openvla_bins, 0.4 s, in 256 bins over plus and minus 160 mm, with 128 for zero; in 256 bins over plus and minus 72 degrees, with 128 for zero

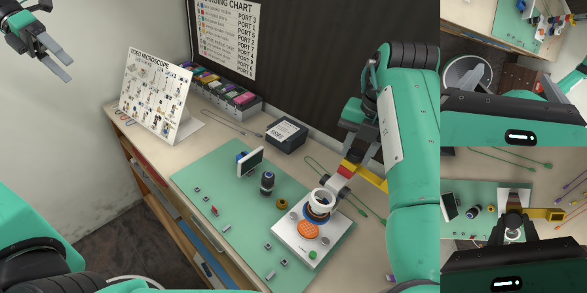R 302 17 526, 5 70 71, 80 40 -45, 33. L -377 -189 578, 64 69 34, 55 -9 -83, 110. Camera 651, -3 -73 -68

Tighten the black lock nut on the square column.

127 127 129 131 187 186 65 128 128 128 128 128 128 255
